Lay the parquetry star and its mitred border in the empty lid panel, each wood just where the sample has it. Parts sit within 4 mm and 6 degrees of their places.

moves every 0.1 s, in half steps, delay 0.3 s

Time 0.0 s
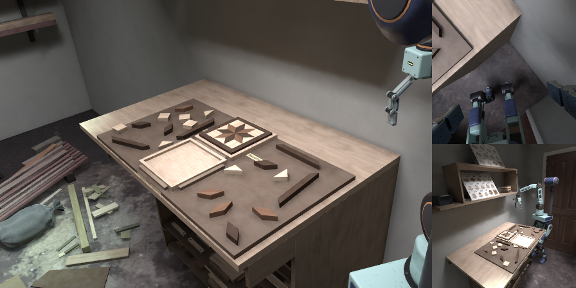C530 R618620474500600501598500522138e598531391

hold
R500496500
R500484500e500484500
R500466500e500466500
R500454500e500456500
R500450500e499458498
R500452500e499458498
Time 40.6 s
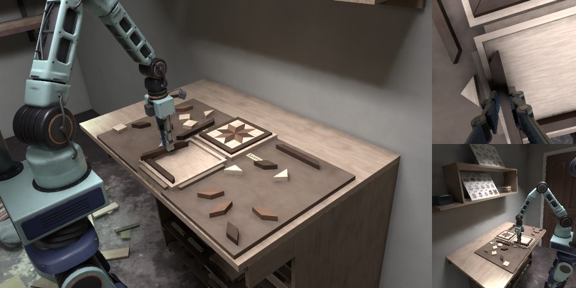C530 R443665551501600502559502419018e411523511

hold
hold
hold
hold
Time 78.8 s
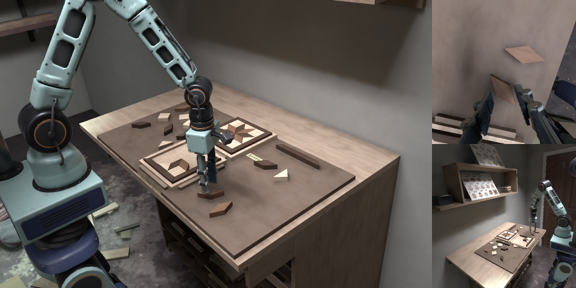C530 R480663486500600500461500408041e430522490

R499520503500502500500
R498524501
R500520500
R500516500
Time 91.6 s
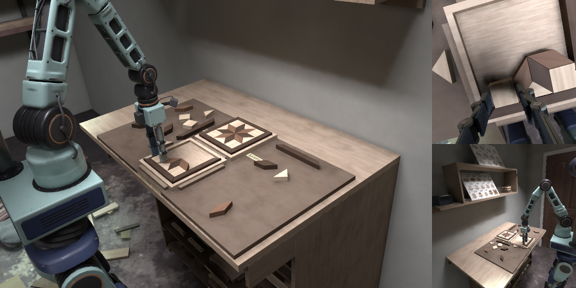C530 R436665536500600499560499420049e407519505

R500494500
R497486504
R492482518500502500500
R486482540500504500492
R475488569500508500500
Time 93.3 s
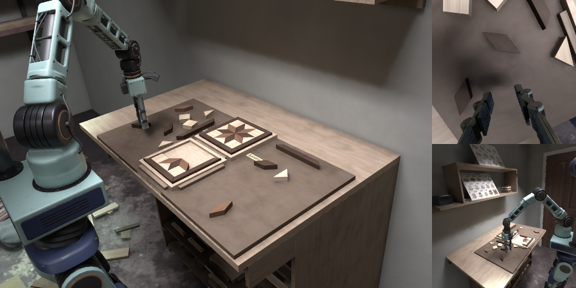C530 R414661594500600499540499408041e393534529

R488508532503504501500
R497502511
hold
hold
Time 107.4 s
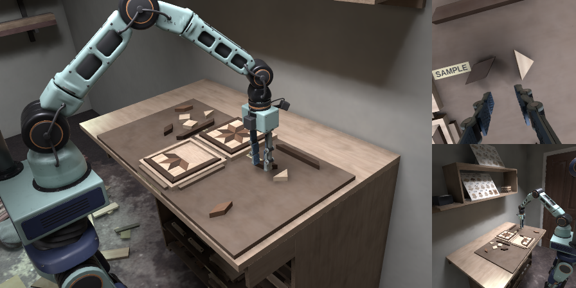C530 R524661504499600500562500421041e451540492

R514502497
R504500500501500497500
R500500500
hold
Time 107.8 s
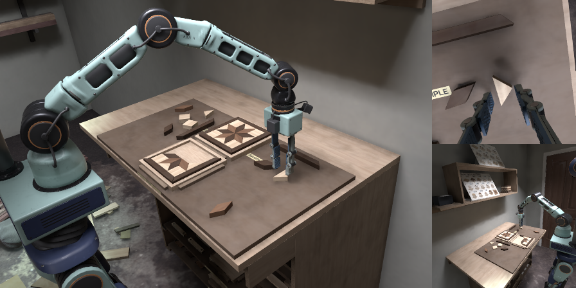C530 R537663500499600499562500422041e461551490

hold
R500508500
R500516500
R500522500
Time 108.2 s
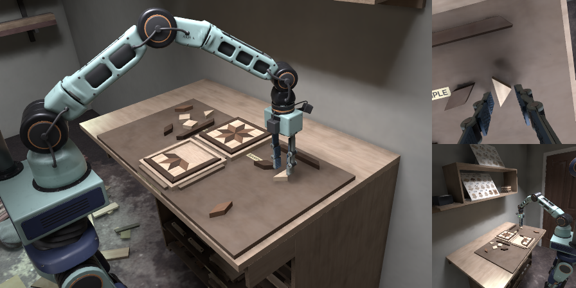C530 R537663500500600500562500422041e461551490

R502522499
R502516499
R500510500
hold
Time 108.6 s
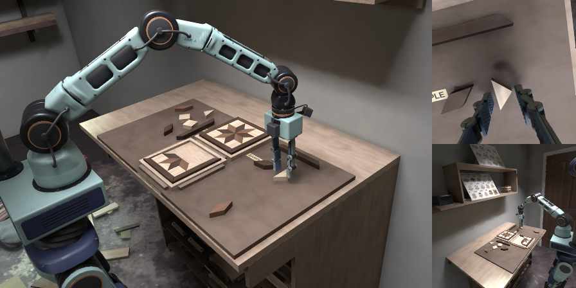C530 R537666500500600500562500422041e461553490

R498500501500498500481
hold
R500500500500500500500
hold
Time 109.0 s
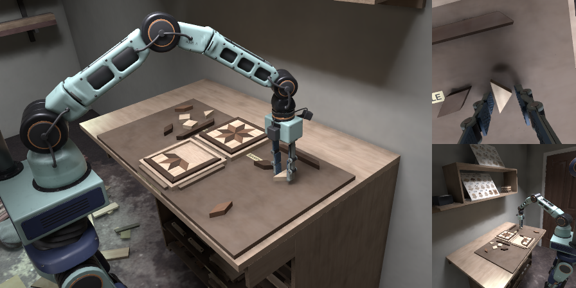C530 R537668500500600500562500422041e462554490

hold
hold
R500498500
R500486500
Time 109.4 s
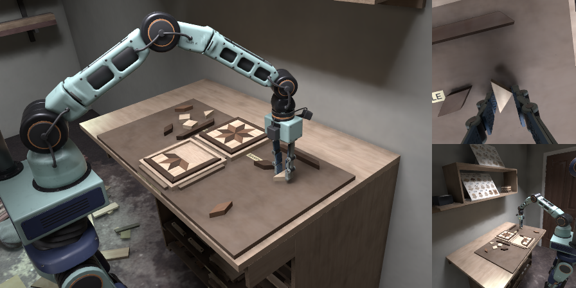C530 R537668500500600500563500422030e462554490

R498472501
R490462506
R475464512
R444472527
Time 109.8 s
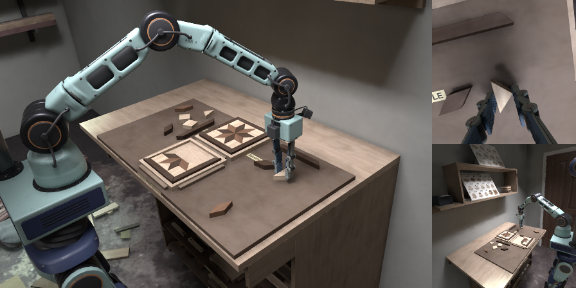C530 R537666500500600500563500422030e462553490

R414484544
R393494555500502500500
R386498559
R382500559
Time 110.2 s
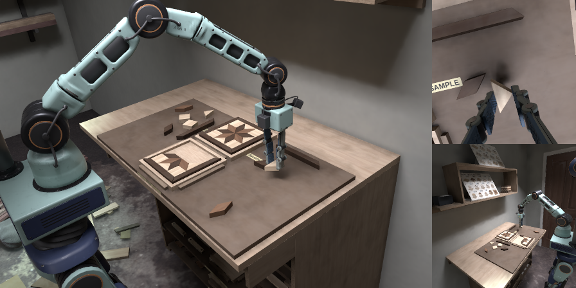C530 R531660503500600500563500422030e456545491

R382500559499502503500
R385500560
R385498560
R384498559
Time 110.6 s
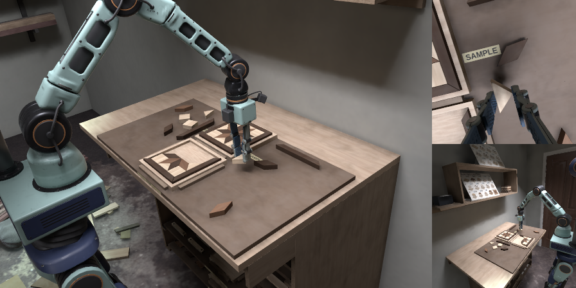C530 R503659517501600500562499421030e442533496

R384500559
R385502560501502502500
R386502559
R392504554
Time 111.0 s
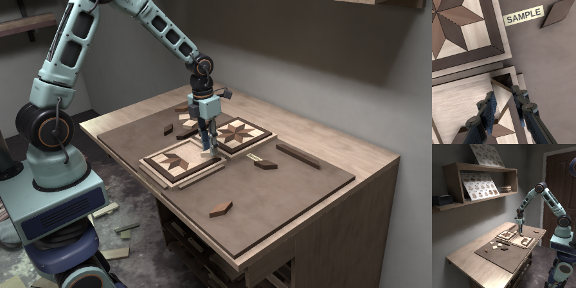C530 R478659530501600500561499421030e428525501

R404506549e449494524
R435506535e464498518
R466504517e484500509
R488502507e497500502
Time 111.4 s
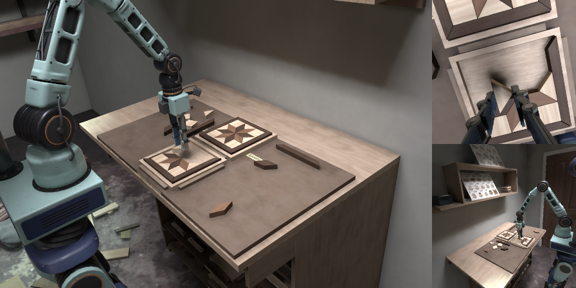C530 R453660542501600500560499420030e415521505

Re502500499
hold
hold
hold
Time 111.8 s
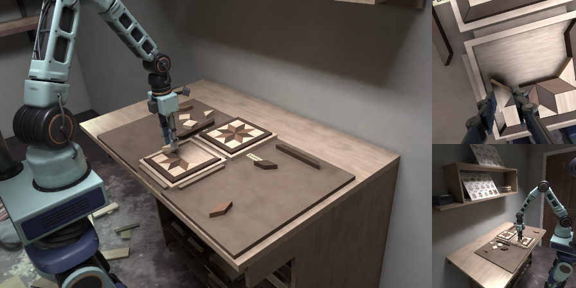C530 R446661546500600500560500420030e410521508

R500504500
R500510500
R500512500
R502510499
R501510497
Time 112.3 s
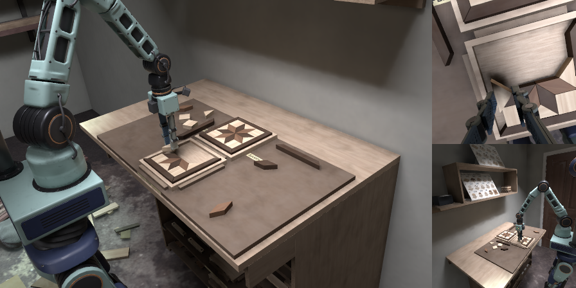C530 R446661546500600500560500420030e410521508

R499510498
R499510498
hold
R501502497500502500500
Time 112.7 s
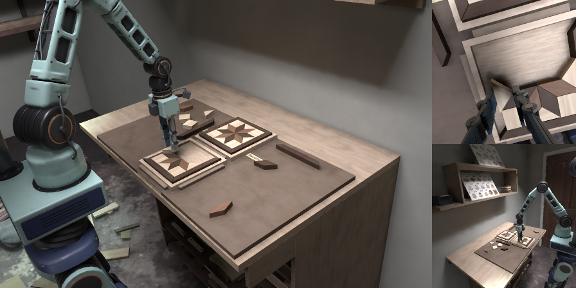C530 R447663546500600500560500420030e411523509

hold
hold
R500500500500500500510
R500500500500500500506
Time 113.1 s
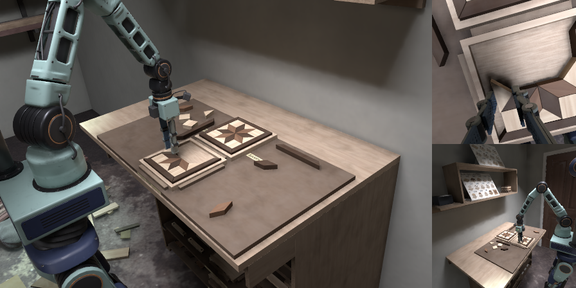C530 R446665546500600500560500420030e412523510

hold
hold
hold
hold
